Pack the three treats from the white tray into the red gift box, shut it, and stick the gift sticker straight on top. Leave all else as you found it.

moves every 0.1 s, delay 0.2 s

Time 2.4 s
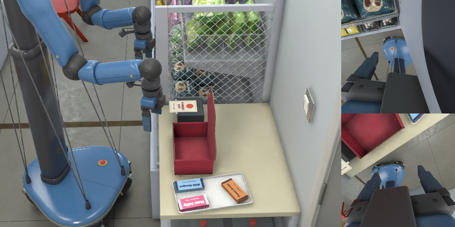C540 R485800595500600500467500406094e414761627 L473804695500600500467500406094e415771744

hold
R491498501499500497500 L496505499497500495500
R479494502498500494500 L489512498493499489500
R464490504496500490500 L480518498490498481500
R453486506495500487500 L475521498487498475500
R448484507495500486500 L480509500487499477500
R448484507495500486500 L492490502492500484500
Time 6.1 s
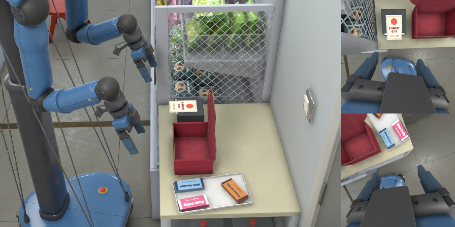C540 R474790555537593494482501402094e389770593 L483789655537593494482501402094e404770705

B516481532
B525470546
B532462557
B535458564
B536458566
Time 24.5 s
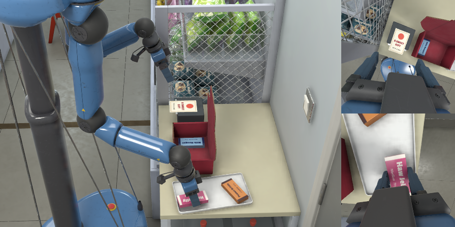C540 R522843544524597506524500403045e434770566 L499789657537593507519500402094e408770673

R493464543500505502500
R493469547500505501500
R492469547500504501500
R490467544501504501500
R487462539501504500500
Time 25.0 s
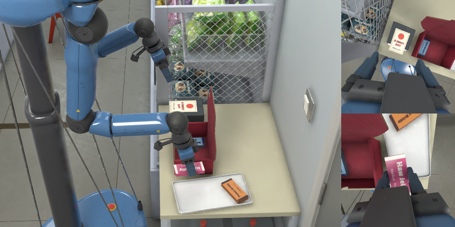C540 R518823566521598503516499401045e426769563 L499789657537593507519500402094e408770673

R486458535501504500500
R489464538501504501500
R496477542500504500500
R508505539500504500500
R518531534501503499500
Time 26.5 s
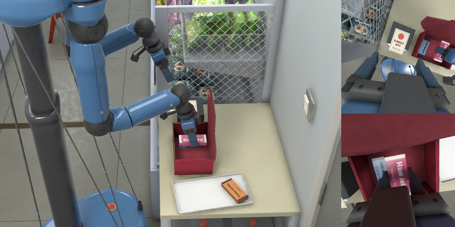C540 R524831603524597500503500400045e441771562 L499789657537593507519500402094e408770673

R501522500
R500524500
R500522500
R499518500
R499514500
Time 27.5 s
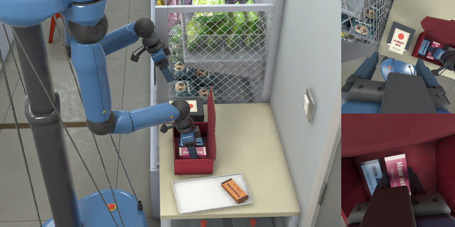C540 R524849605525597501503500400045e444771564 L499789657537593507519500402094e408770673

hold
R500500500500500500497
hold
hold
hold
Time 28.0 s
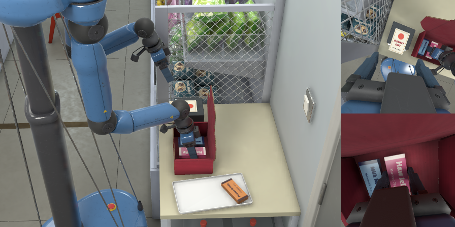C540 R524850605525597501502500400048e444771564 L499789657537593507519500402094e408770673

R500500500500500500497
hold
hold
R500484499500499500500
R500468496500496500507
R499458485499487500500
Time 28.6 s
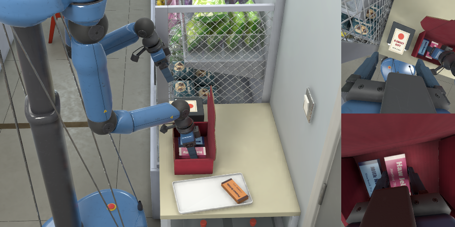C540 R524847605525597501503500400050e443771563 L499789657537593507519500402094e408770673

R499456474498477500500
R498462465498471499500
R497472458498468499500
R497484452499467499500
R499494448499467500500
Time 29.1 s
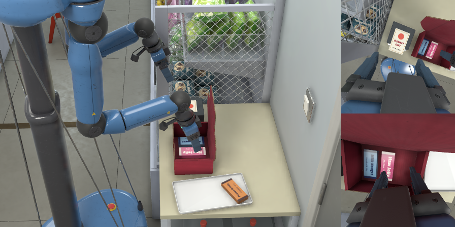C540 R523826590524597509545498411057e433770560 L499789657537593507519500402094e408770673

R502502447499467500500
R507507448500467500500
R514510452500468500500
R522510459499468500500
R528510467498467501500
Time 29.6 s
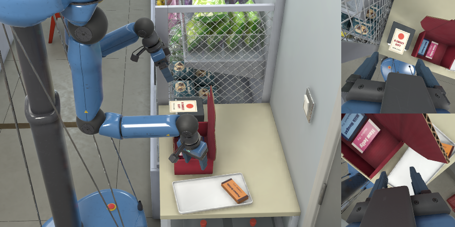C540 R526827562514596522589498454057e439771564 L499789657537593507519500402094e408770673

R533510476498467501500
R536510486497468501500
R537511494495468500500
R538513502493468499500
R537515507493470499500
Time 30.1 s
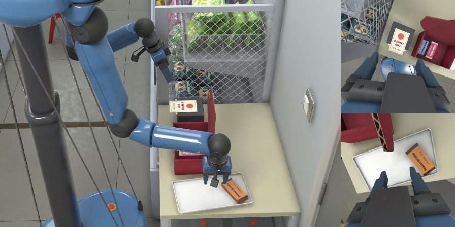C540 R544833551498598522599499515057e468767557 L499789657537593507519500402094e408770673

R531518509494476499500
R522520508495483498500
R510514504497491498500
hold
R499500500
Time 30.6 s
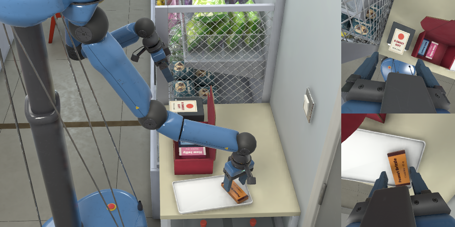C540 R559843555493599510585500552057e487759558 L499789657537593507519500402094e408770673

hold
hold
R500502501
R500504502
R499505502501500501500
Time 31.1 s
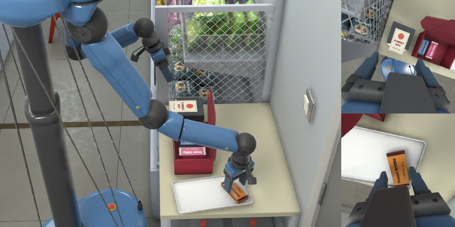C540 R559843555494599510585500552057e487759558 L499789657537593507519500402094e408770673

R499505502
R499505501
R500505500
R500505500
R500505500
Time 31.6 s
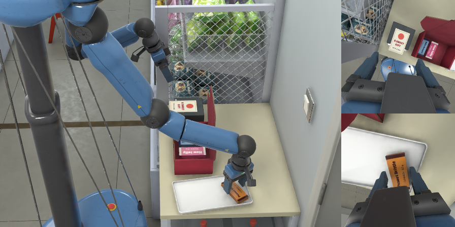C540 R558846555493599511585500552057e488758558 L499789657537593507519500402094e408770673

R500505500
R500505500
R500505500
R500504500
hold
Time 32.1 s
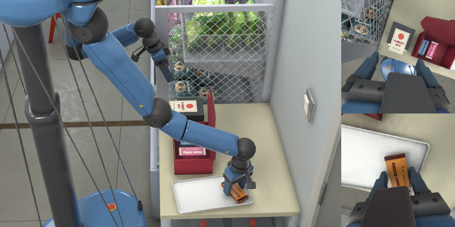C540 R558849555493599511585500552057e490757557 L499789657537593507519500402094e408770673

R500500500
R500500500500500499497
R500500500500500500496
hold
R500499500500500500497
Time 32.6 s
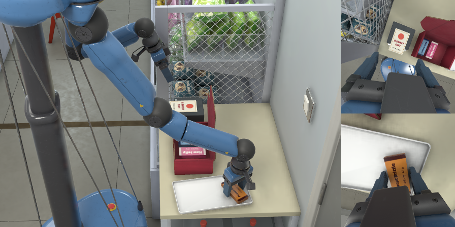C540 R558850556493599511585500552052e490757557 L499789657537593507519500402094e408770673

hold
R500500500500500500497
hold
R500499500500500500497
hold
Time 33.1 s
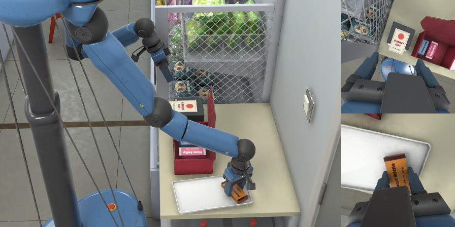C540 R558850556493599511585500552046e491757557 L499789657537593507519500402094e408770673

hold
R500500500500500500496
R500500500500500500509
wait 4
R498485498500502500500
R493471495499506499500
R481474487498516499500
R469483480497527499500
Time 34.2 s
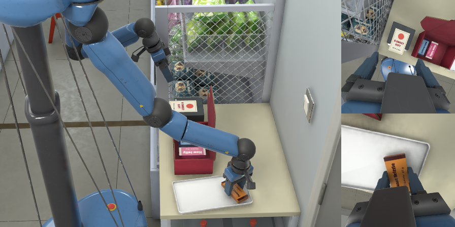C540 R558845555494599511587500550045e485760558 L499789657537593507519500402094e408770673

R464489479497533499500
R463492483498534500500
R463490490499533500500
R463486497499533500500
R463479508500533500500
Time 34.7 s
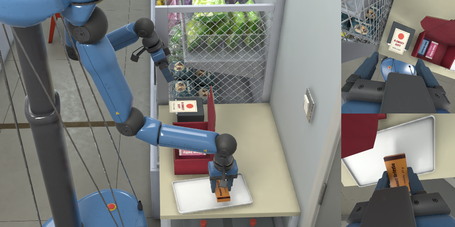C540 R541837546501600508600499498045e461769559 L499789657537593507519500402094e408770673

R463471517500532500500
R465463525500529501500
R469459531500526501500
R473459535500525501500
R477461539501524501500
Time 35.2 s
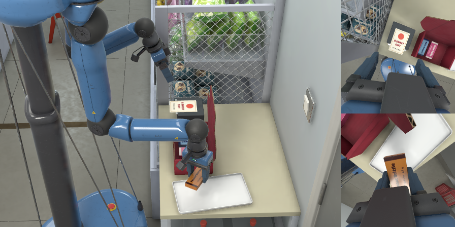C540 R522821554506600505582498443045e438771564 L499789657537593507520500402094e408770673

R483467545501526501500
R490479549501528500500
R502504547501529499500
R513528542502528499500
R521543533502525498500
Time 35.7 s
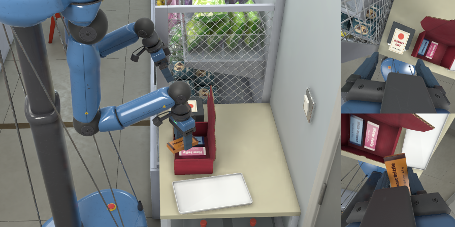C540 R512805577508600501543498410045e433770561 L499789657537593507519500402094e408770673

R523549525502520497500
R519545517502514498500
R514536511501509498500
R508520506501505498500
hold
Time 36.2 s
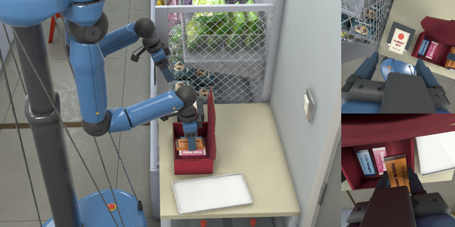C540 R522828591511599500506500400045e441771562 L499789657537593507519500402094e408770673

hold
hold
R500509500
R501518499
R501523498
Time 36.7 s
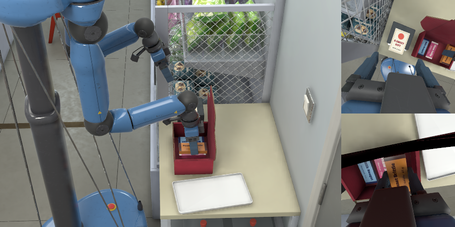C540 R523831592512599501503500400045e442771562 L499789657537593507519500402094e408770673

R500525497
R500522496
R500518496
R500514498
R499511500
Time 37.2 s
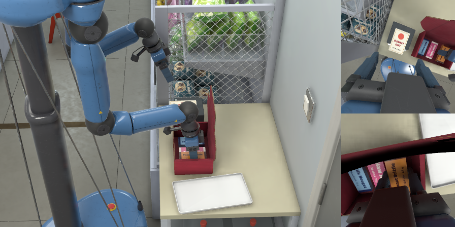C540 R523844590512599500503500400045e443771563 L499789657537593507519500402094e408770673

R499509501
R499509503500499500510
R500505503500499500503
R500501501
hold
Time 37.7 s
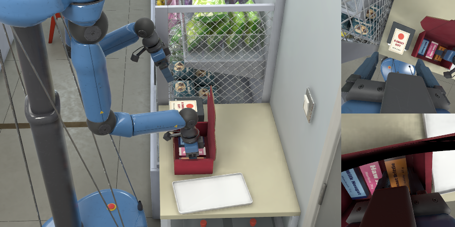C540 R523850591512599500504500400046e444771563 L499789657537593507519500402094e408770673

R500500499500500500497
hold
R500500500
R500500500500500500497
hold
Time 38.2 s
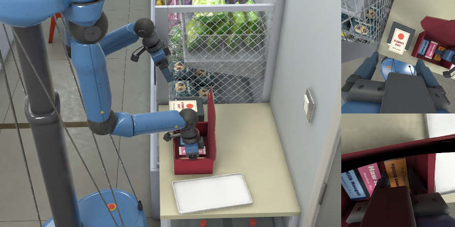C540 R523850590512599501504500400052e444771563 L499789657537593507519500402094e408770673

hold
R499484502500500500496
R499467506500500499500
R498458519500499497500
R497454528501498495500
R499451512501498494500
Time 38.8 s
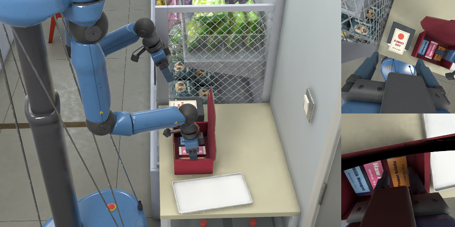C540 R523841593513599501504500400048e442771562 L499789657537593507519500402094e408770673

R503451488500497495500
R507457466500497496500
R509463453500498496500
R512466449499498496500
R516466450499498496500
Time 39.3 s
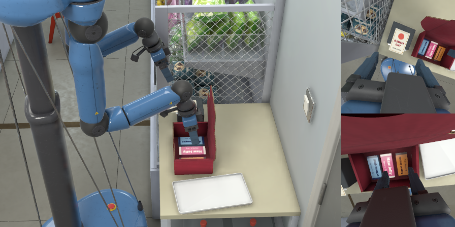C540 R524816589523597502509500400048e436770561 L499789657537593507519500402094e408770673

R524465455500497496500
R533465461500497495500
R541468465500496494500
R546474469500496494500
R542481475500497496500
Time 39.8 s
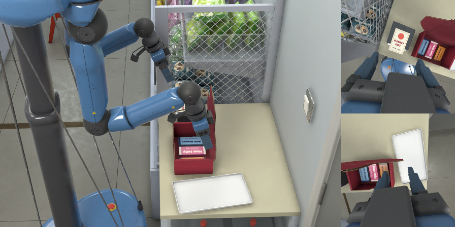C540 R537797565531595505514500401048e448771563 L499789657537593507519500402094e408770673

R533486481501498497500
R518492490
hold
R499499501499500499500
hold
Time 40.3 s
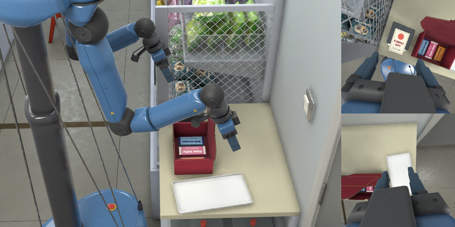C540 R555789554536593508519501402048e462769560 L499789657537593507519500402094e408770673

R500500500
B495497500
B486492500
B475486501
B467482501
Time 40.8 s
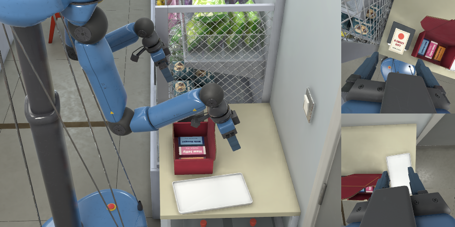C540 R554789554537593507519499402048e459769558 L498790656536593507519500402094e406770671

B461479501
B457477500
B457477501
B460478501
B465481501
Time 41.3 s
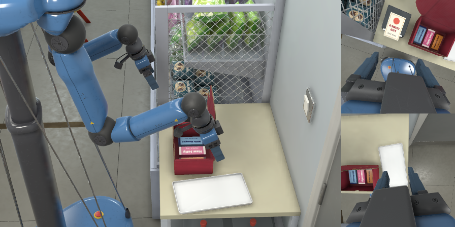C540 R535789539537593507519500402048e440769543 L479789641537593507520500402094e387770655

B472485500
B481490500
B491495500
hold
hold
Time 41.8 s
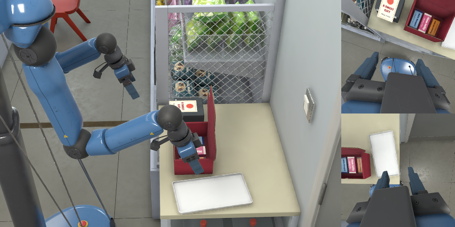C540 R521789527537593507519500402048e428769533 L465789629537593508520500402094e375770645

hold
hold
hold
hold
hold
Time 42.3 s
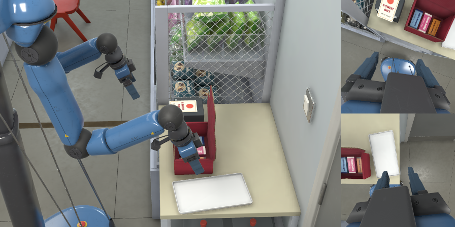C540 R523789529537593507519500402048e429769533 L466790630536593507520500402094e375770646

hold
hold
R502501502500499500482 L504500501500501500460
R505504503500492501500 L514498502500508501460
R508508506500484502500 L527497503500516501460
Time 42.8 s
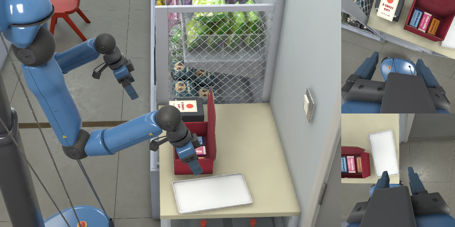C540 R522789528537593507519500402048e429769533 L466789630537593507520500402094e375770645

R513512511499477502500 L541497505501524502460
R516515515499472502500 L550498506501530502460
R517516517499469502500 L552499508501532502473
R517517518498469502500 L552500509501532502500
R516516513497469502500 L551499508501532501500
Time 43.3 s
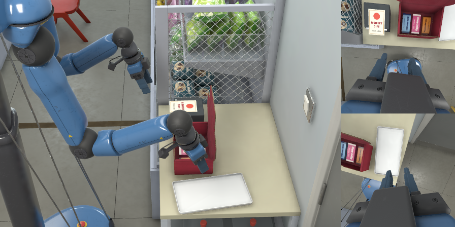C540 R528795533528594519556500417030e438766532 L486788632534594493479501402049e398770641

R516515507497469502500 L551495508502532501500
R515514508498470502500 L552490508502531501500
R515515516498470501500 L553488507502530500500
R513516531498471500500 L551493508502530500500
R510514544498473500500 L547502509502531500500
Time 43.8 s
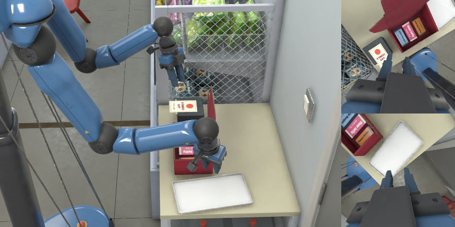C540 R537804540510596526593500463030e454759532 L515786637522595478427501432030e432760645

R506510542498480500500 L537516509502529501500
R503507533499486500500 L528528509502527501500
R501504520500492500500 L519532507502524501500
R499500507 L512533504502520501500
L506525502502514500500
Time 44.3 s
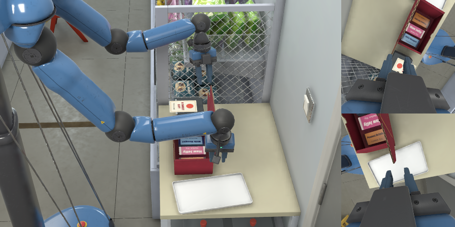C540 R542811560499597525600500502030e462754540 L537793642506596473402500481030e455741649

L502511500
hold
hold
hold
hold
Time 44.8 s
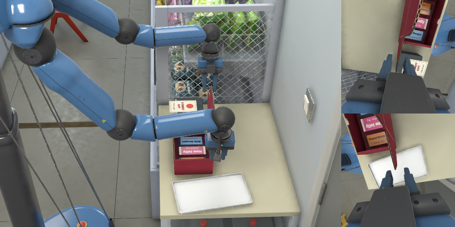C540 R541811561499597526600500503030e462754540 L539801643501597474400500497030e460736649

R500500500 L499500500
R499500500 L498500500
hold
hold
L499501500
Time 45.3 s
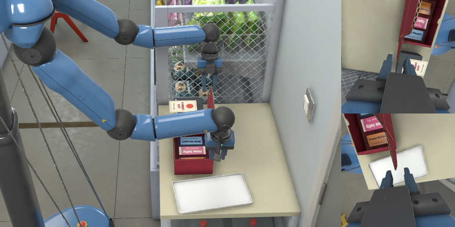C540 R541811561499597526600500503030e462755540 L539801643501597474400500497030e459737649

R500499505 L499505498
R499499511 L500509496
R499500516500499499500 L500513494
R499500518500499499476 L500516493500500500476
R499499518 L500516494
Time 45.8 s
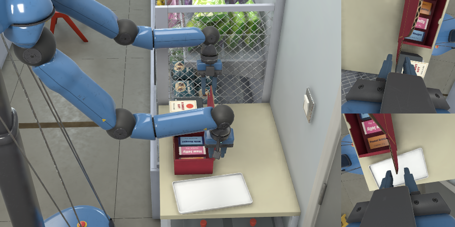C540 R541811565499597526600500503030e462755541 L539805641501597474400500497030e459737649

R499499515 L500512495
R499499509 L500506497
R500499503
hold
hold
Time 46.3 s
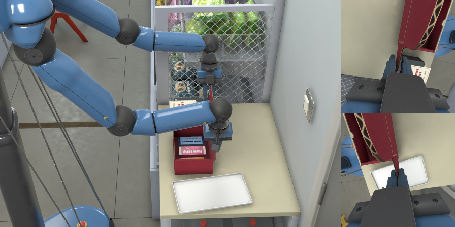C540 R541811571500597525600500503007e462754544 L539811639501597474400500497007e461735648

hold
L499500500
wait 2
R497499500501506500500 L497500499500494500500
R495499501501513500500 L495500498500487500500
R493499501501519500500 L493500498499481500500
R492499502501523500500 L491500497499477500500
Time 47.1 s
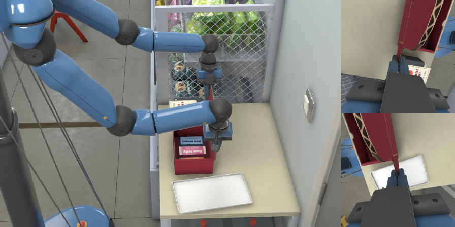C540 R540811571501597526600500497007e459756544 L538811639503597474400500491007e457740647

R492499503501525500500 L491500496500475500500
R492499504501525500500 L492500495500475500500
R492499504500525500500 L493500494500475501500
R493500505500525500500 L493500494500476501500
R494500506501524500500 L493500494500476500500
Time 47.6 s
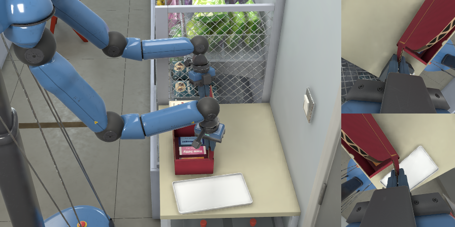C540 R536811572512597523589500454007e450761544 L534811638514596478414500449007e445751645

R494500506501524499500 L493500493500475499500
R493500507501525498500 L494500492500475499500
R493500507501525498500 L493501492499476498500
R493500508501524497500 L493501492499476497500
R493501508501524496500 L494501492499476496500
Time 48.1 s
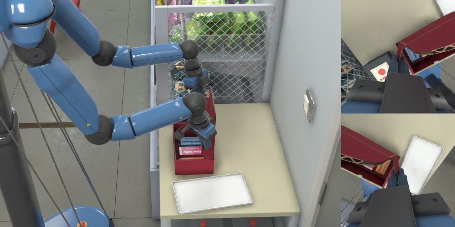C540 R532811575523596515558499419007e442765545 L531811635524596486447501415007e435758642

R492502508502523494500 L493503492498476494500
R492503508503522492500 L492504492498477492500
R490504507503521489500 L490505492498479489500
R489506506504519486500 L489507493497482486500
R487509504504514482500 L487511495497487482500
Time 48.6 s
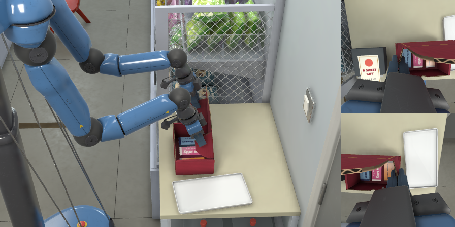C540 R528812579539592505517498401007e431768545 L527812631539592497489502401007e422764638

R486512502503508479500 L486513497498492478500
R486514501502503477500 L486515499499496476500
R487515500501501477500 L487517500500499476500
R490515499500499478500 L489517501502501477500
R492515499500498479515 L491517501502501478500
